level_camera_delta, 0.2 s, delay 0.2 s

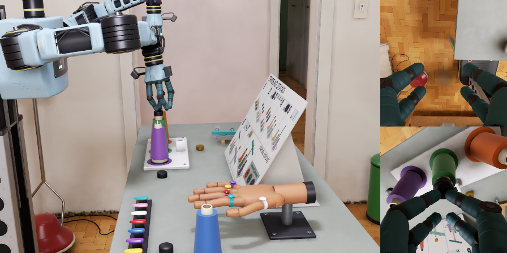R -97 342 1483, 16 98 -8, 40 1 92, 5, tips 18 -11 131, 19 10 130, -19 11 131, -19 -11 131. L -145 200 1920, 0 100 0, 6 0 -100, 50, tips 19 33 131, 19 -33 131, -19 -33 131, -19 33 131. Base. Camera 510, -1 27 96, 100 3 0

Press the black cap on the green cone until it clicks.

R503490482499499500555t500476500i500529501m500519500r500481500 L502501501t500500500i500500500m500500500r500500500 B500500500
